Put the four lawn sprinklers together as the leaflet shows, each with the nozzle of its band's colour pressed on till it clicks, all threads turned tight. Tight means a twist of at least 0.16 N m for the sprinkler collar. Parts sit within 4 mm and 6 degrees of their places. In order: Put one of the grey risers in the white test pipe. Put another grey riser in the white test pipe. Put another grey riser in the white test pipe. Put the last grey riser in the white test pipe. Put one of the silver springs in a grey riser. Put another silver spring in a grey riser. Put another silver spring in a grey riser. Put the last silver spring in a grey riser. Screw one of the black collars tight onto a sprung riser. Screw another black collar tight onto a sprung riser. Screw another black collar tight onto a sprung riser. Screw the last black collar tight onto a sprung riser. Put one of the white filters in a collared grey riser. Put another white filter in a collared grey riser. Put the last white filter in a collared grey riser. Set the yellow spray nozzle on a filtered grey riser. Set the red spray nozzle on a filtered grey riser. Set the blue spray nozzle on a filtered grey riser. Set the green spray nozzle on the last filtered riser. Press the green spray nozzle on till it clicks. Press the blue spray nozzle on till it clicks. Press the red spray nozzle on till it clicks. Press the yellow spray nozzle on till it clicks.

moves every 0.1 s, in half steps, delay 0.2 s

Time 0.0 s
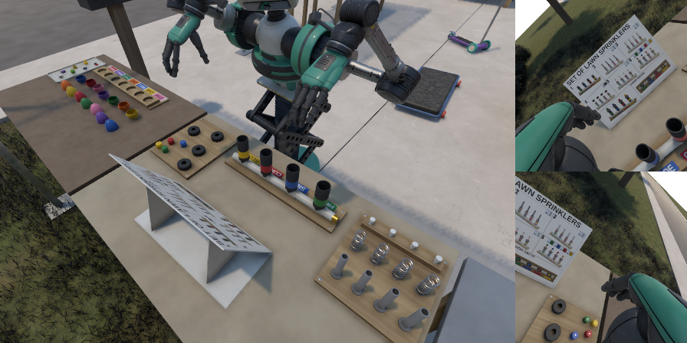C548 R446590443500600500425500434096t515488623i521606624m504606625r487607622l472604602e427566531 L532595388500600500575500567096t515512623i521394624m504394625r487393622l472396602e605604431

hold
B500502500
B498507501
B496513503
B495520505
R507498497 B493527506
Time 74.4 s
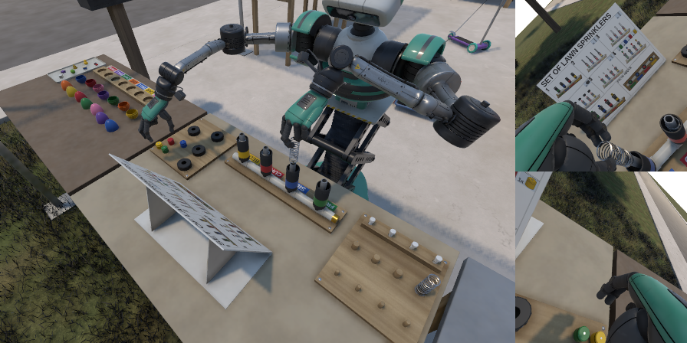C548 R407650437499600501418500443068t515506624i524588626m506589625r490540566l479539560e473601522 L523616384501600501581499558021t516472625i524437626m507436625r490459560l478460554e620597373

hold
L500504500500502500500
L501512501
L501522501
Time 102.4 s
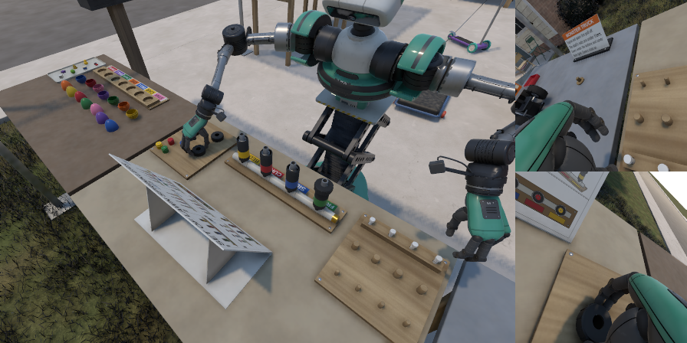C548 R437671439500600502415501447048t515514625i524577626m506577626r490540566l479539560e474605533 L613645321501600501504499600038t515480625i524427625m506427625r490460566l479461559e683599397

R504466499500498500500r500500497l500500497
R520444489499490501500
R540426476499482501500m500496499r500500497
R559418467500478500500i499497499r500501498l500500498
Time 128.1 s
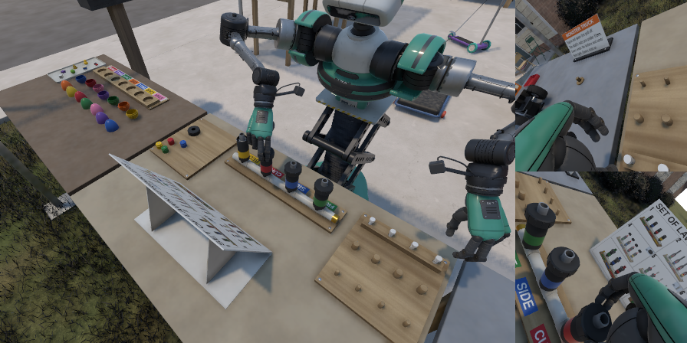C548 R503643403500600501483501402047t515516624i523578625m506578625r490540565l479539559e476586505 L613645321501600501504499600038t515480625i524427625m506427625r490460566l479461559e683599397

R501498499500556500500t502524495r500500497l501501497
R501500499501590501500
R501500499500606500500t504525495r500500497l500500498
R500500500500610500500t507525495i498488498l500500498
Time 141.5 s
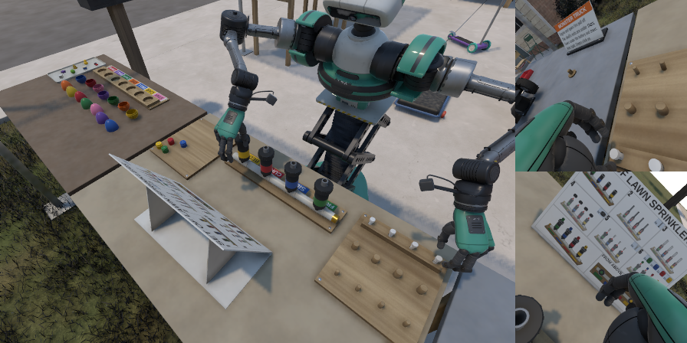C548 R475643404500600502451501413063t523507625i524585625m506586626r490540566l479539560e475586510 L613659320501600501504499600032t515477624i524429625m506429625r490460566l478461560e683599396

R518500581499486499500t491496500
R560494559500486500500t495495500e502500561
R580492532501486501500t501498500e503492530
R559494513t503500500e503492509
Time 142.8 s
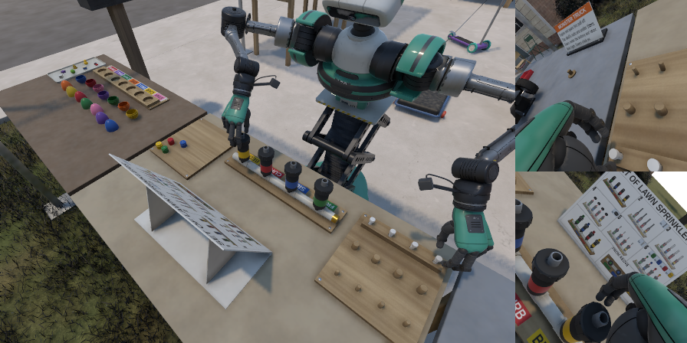C548 R483643421499600501463501407057t515511624i524582625m506583625r490540566l479539560e475587526 L613658321501600501504499600032t515477624i524429625m506429625r490460566l478461560e683599396

Rt500504500i500495500m500495500
Rt500504500i499500500m500495500
Rt500499500i499499500m500499500
Rt501509499i499495499m500497499r500500499l500501499
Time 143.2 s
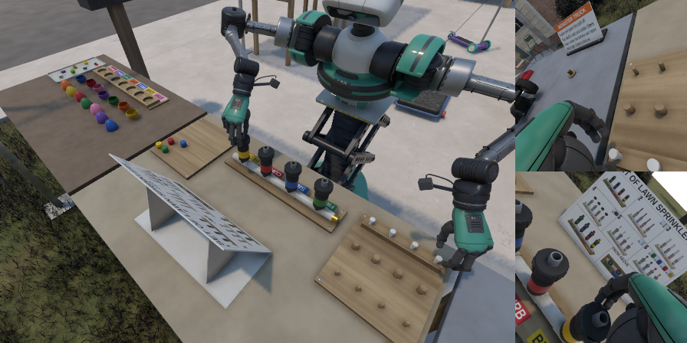C548 R483643421499600501463501407048t515515624i524579626m506577625r490540566l479539560e475587526 L613659321501600501504499600032t515477624i524429625m506429625r490460566l478461560e683599396

Rt501518498i499489499m500492498r500500497l501500497
Rt502525495i499486498m500489497
R503498500500522500500i499487498r500500497l501500497
R504500499499564499500t502525495i499485498m500487497r500500497l501500497
R506500497499596499500m499487497
R504500496500610500500t506524495r500500497l500500498e506472410
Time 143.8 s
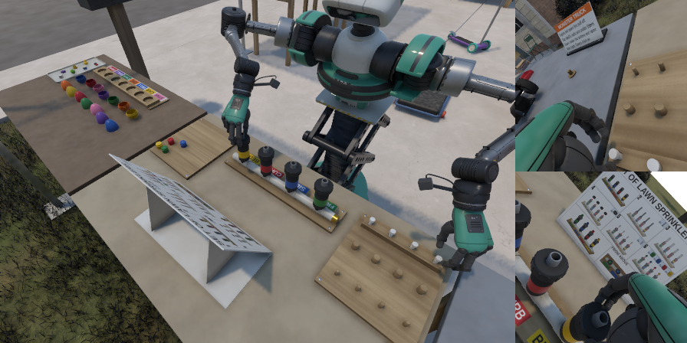C548 R483643421500600501453501412045t513517624i524577626m507577625r490540562l479539556e475586523 L613658321501600501504499600032t515477624i524429625m506429625r490460566l478461560e683599396

R503500497500612500500t510524495i498487497m499486496l500500498
R504500499500612500500t513525495r500501497l500501498
R501500501501590501500e520486416
R501500507503548500500t512524495i496489498m498483496r500501498l500501499
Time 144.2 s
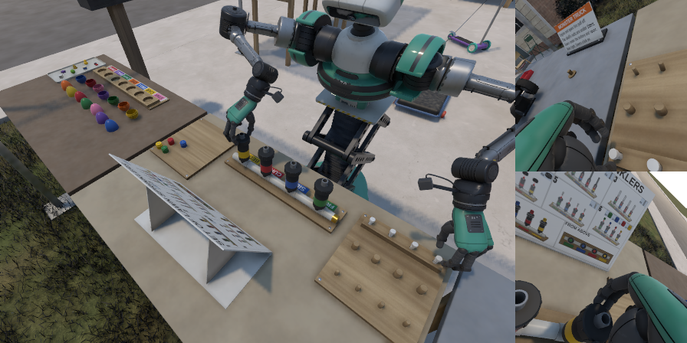C548 R484643420501600500405501467044t508517624i526575625m507578625r490540559l479539554e477582505 L613659321501600501504499600032t515477624i524429625m506429625r490460566l478461560e683599396

R500500511503518500500
Rt502519496m498481495r500501499l500501499
R501500516
Rt499521495m498484496r499501499l500501499
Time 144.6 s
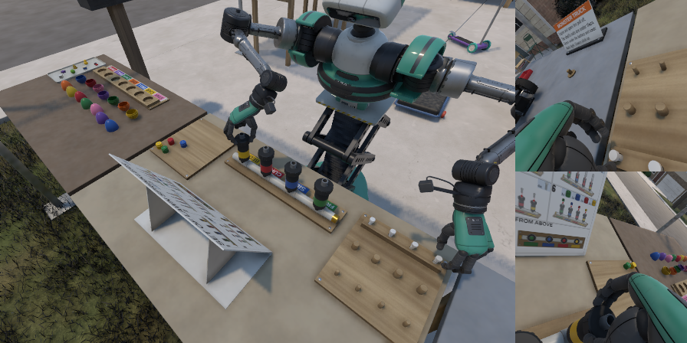C548 R484643418500600499400500496040t518521624i525573625m508580626r490541557l479540552e479581498 L613659320501600501504499600032t515477624i524429625m506429625r490460566l478461560e683600396

L501508504t500496500i500504500m500504500
L503530509499500501500
L501536510t500496500i500504500
Lt500496500i500504500m500504500
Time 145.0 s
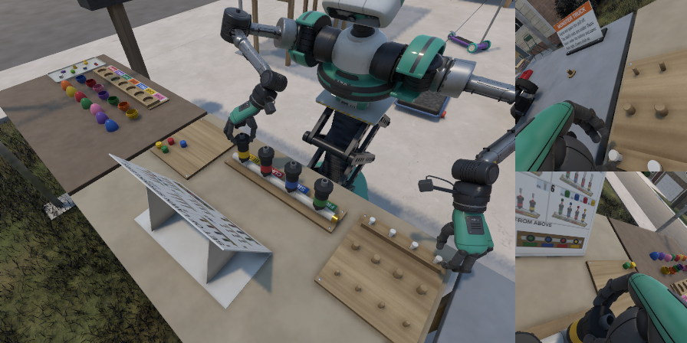C548 R484643418500600499400500496041t517521624i525573625m508580626r490542556l478541551e479581499 L613660320501600501504499600029t515475624i524431625m506431625r490460566l478461560e683600396

L500500506i500504500
Lt500497500i500504500m500504500
Lt500497500i500504500m500504500
Lt500497500i500504500m500504500
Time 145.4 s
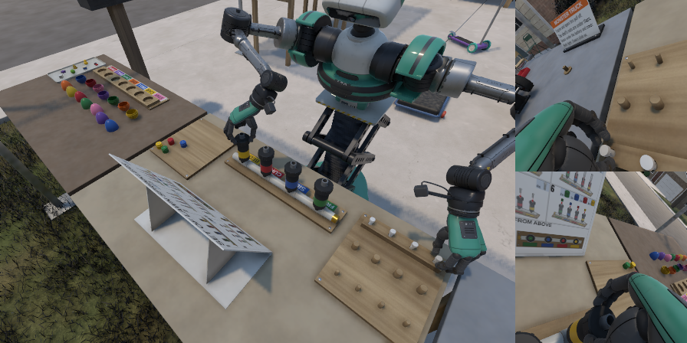C548 R484643418500600499400500496041t517521624i525573625m508580626r490542556l478541551e479581499 L613665321500600501504499600020t515471624i524436625m506436625r490460566l478461560e682600396

Lt500496500i500504500m500504500
Lt500496500i500504500m500504500
Lt500496500i500505500m500504500
L501492507t500501500i500505500m500504500
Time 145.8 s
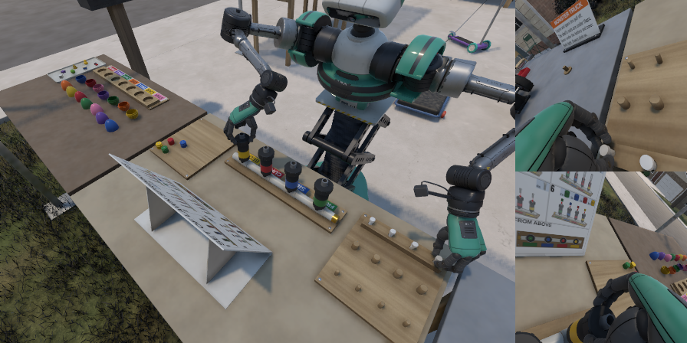C548 R484643418500600499400500496041t517521624i525573625m508580626r490542556l478541551e479581499 L613665321500600501504499600011t515467624i524441625m506440625r490460566l478461560e682600396

Lm500499500
L501492507t500494498i499501499m500501499r500500499l501500499
Lt501492498r500500497l501500498
Ll500500497
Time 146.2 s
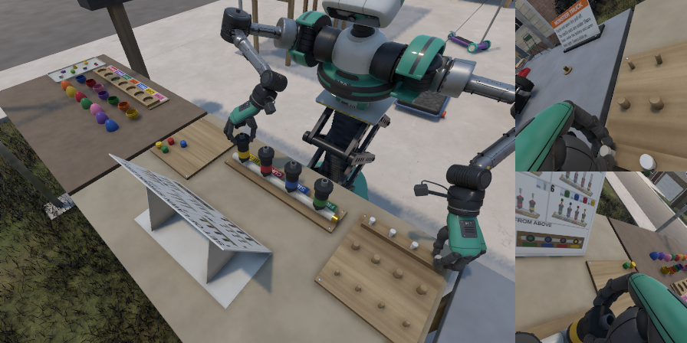C548 R484643418500600499400500496041t517521624i525573625m508580626r490542556l478541551e479581499 L613664321500600501504499600009t515468625i524445626m506442625r490460566l478461560e683600396

Lt501495499m500502499r500500497
Rt500511498i499495499m499492499 L500484506t500496499i500502499r500499498l500500498
R499498517t500501500i500499500m500499500 L500464506i500503499r500499498
Rt500499500i500501500m500501500 L501444504
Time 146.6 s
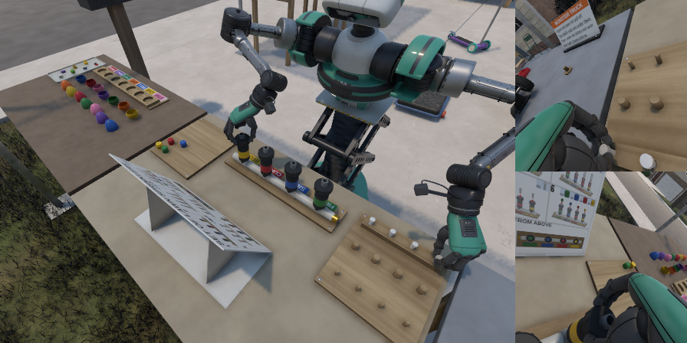C548 R484643418500600499400500496041t517521624i525573625m508580626r490542556l478541551e479581499 L613664321500600501504499600008t516465624i524443625m506441625r490460563l478460557e683600396

Rt499499500i499501500m500501500 L501432504
R500488508t498499500i499501500m500502500 L487432515500504500500
R501470504t498499500i499501500m500502500 L462438533500512500500
R500450503t498492500i498506500m499506500r500500503l500499501 L437446550500518500500
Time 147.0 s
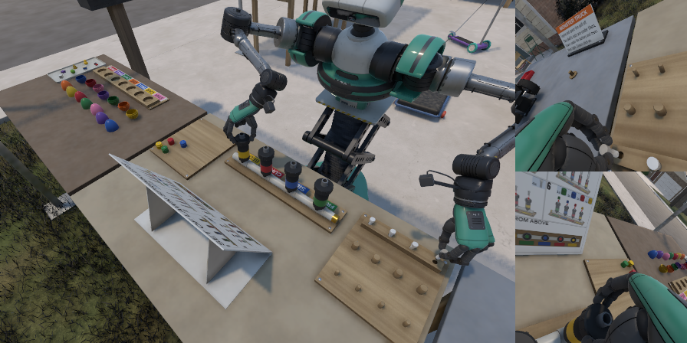C548 R484642420500600500400500498047t518517625i527578626m508582626r490542556l478541551e479581499 L613653322500600500504500600007t515465624i524444625m506441625r490459561l479460556e684599397

R499436501t498492500i498506500m498504500r500499504l501498505 L423454561500522500500
R480444508m498501500r501497505l500499504 L417458567500524500500
R448464518t499498500m499497500r500499505l500499503 L413460568500526500500
R417490528m500497499r500500504l500500502 L413460568500526500500m500503499r500499499l500499499
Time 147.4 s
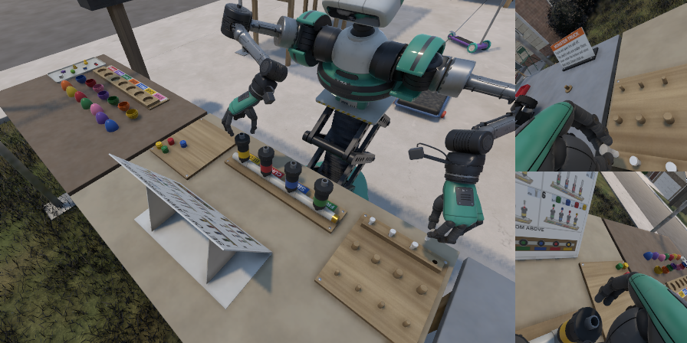C548 R484632420500600500400500498059t516511625i524583626m507587626r490541559l478540554e480577501 L599642332500600500517500599007t515465624i524444625m506441625r490459561l479460556e680599394

R397506536r500501503 L413460568503526500500
R391516539r500500502l501500502 L414460569503526500500e452502460
R391518539500500503500r500500502 L414460569501526501500r500500499
R393522537l500500502 L416458568499526501500
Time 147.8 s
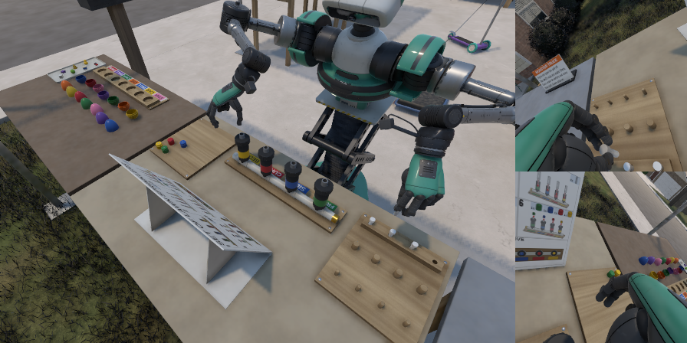C548 R466630426501600500400501498059t515510625i524584626m507584625r490541564l478540557e476580512 L581634346500600501535500594007t515465624i524444625m506442625r490458561l478459555e672601386

R391524536l500500502 L416462568500526500500
R390526534 L414462566500526500500
R391526533e496514520 L413466568503526500500e418490467
R393526534 L413470571501524501500
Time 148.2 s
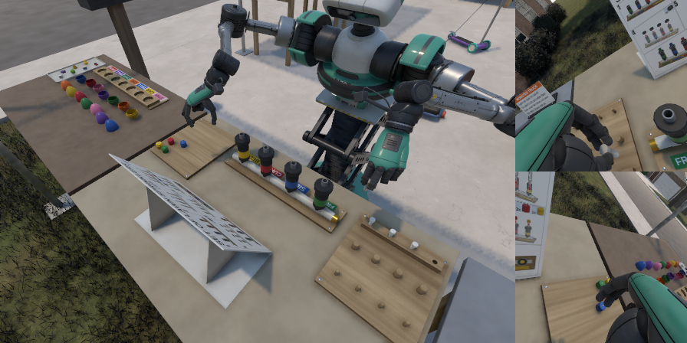C548 R444635433500600501400500498059t515510625i524584626m507584625r490540566l478539559e475585519 L564626360500600500551500586007t515465624i524444625m506442625r490459560l478459555e657601378

R393524534 L413478571500524500500
R393528534 L411490572500526500500
R393530532 L410496570501526501500
R399532529 L410500570501526501500e411494495
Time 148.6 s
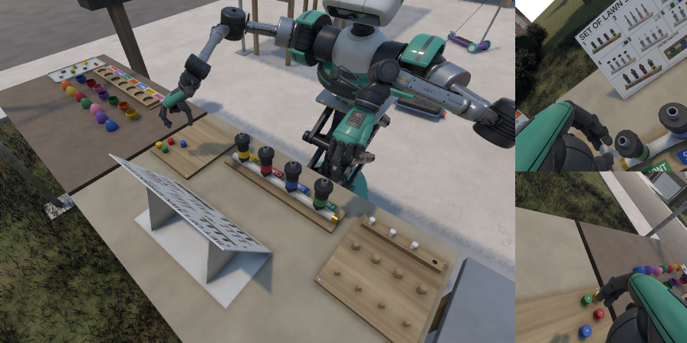C548 R421641440501600501400501498059t515510625i524584626m507584625r490540566l478539559e474588521 L545621374500600501566499575007t515465624i524444625m506442625r490459560l478459555e638599373

R408532528500500503500 L410500570501526501500e411494501
R427526521 L410500573499526501500e406496508
R450518514 L410500573499524501500e409494514
R473510506 L410502573500524503500e410494521
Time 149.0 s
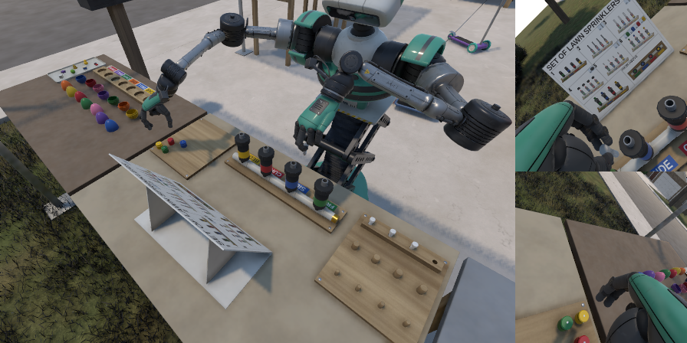C548 R401648446500600501400500498059t515510625i524584626m507584625r490540566l478539559e473592516 L526621389500600501579499562007t515465624i524444625m506442625r490459560l478459555e619598373

L410502570501526501500e414496525
L411504572501526501500e413498532
R501498499 L410506570501526501500e417498537
L411508569500524503500e419498542
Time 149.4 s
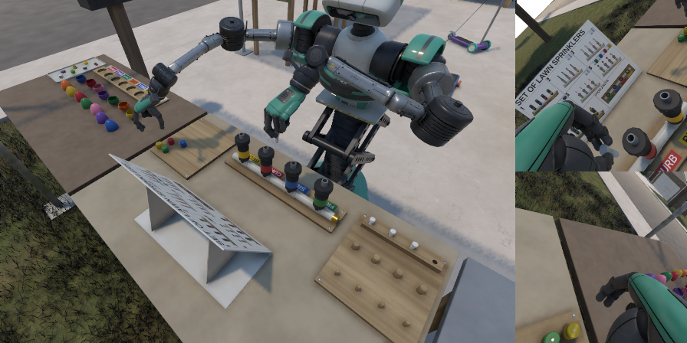C548 R395650447500600501400500498059t515510625i524584626m507584625r490540566l478539559e473593515 L507621403501600501589499546007t515465624i524444625m506442625r490459560l478459555e600597378

L416508565500524503500e429500544
L432506556500520503500
L450504541500514503500
L471504522500508503500
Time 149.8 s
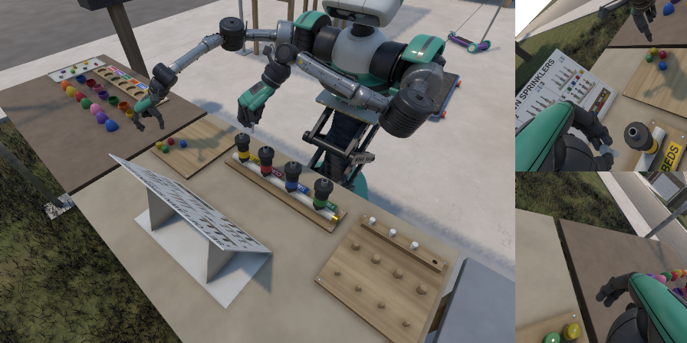C548 R395649447499600501400499498059t515510625i524584626m507584625r490540566l478539559e474593515 L489623417501600501595499530007t515465624i524444625m506442625r490459560l478459555e585597387

hold
hold
R500498500
hold
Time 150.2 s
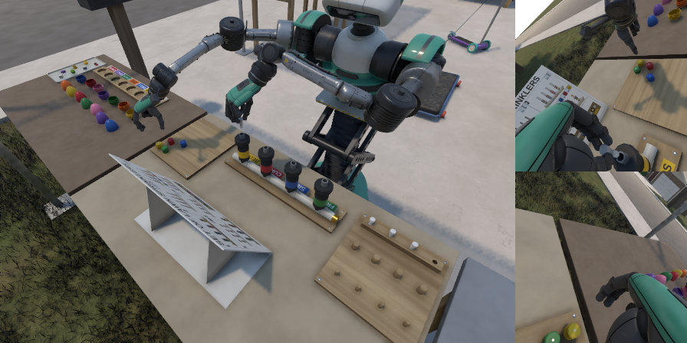C548 R395650447499600501400499498059t515510625i524584626m507584625r490540566l478539559e473593515 L484624421500600501597500525007t515465624i524444625m506442625r490459560l478459555e582597389

hold
L500500500
L500502497
L500504497
hold
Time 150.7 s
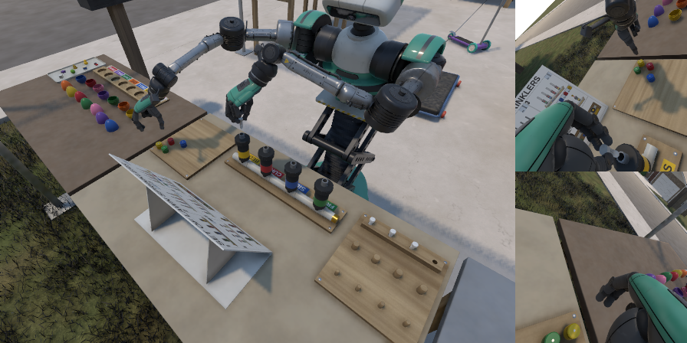C548 R395649447499600501400499498059t515510625i524584626m507584625r490540566l478539559e474593515 L484624421499600501597500525007t515465624i524444625m506442625r490459560l478459555e582597389

hold
hold
L500504500496500498500
L501512501493500496500
L501520501
